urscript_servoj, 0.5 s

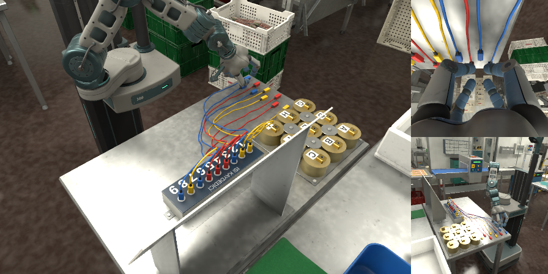R joints 63 -114 30 103 -22 15 -70, 363 333 59, 2 60 -80, -69 59 42, 30, tips 0 -25 157, 25 0 157, 0 25 157, -25 0 157. Torso joints 561. Base. Camera 1009 -427 717, -53 46 -71, 66 75 -1
servoj([1.0946, -1.9938, 0.5172, 1.7974, -0.3808, 0.2659, -1.2184])
rq_move(207)
set_thumb([0.000, -0.025, 0.157])
set_index([0.025, 0.000, 0.157])
set_middle([0.000, 0.025, 0.157])
set_ring([-0.025, 0.000, 0.157])
set_torso([0.561])
set_base([0.000, 0.000, 0.0000])

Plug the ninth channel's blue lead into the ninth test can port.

servoj([1.1068, -1.9967, 0.5836, 1.8361, -0.3821, 0.1707, -1.2705])
set_thumb([0.000, -0.024, 0.157])
set_ring([-0.025, 0.000, 0.158])
set_base([0.000, 0.000, -0.0002])
